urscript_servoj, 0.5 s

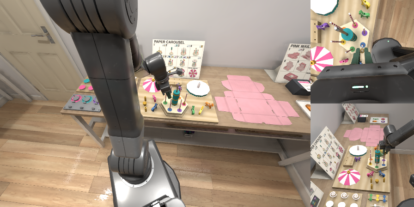R joints 28 18 114 -27 46 -84, 310 -285 187, -9 -33 -94, -97 26 0, 13. Torso joints 428. Camera -99 -30 685, 59 -24 -77, -38 -92 0
servoj([0.4935, 0.3067, 1.9968, -0.4768, 0.8107, -1.4727])
rq_move(226)
set_torso([0.428])

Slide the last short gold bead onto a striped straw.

servoj([0.5176, 0.3155, 1.9906, -0.4789, 0.8001, -1.4930])
rq_move(232)
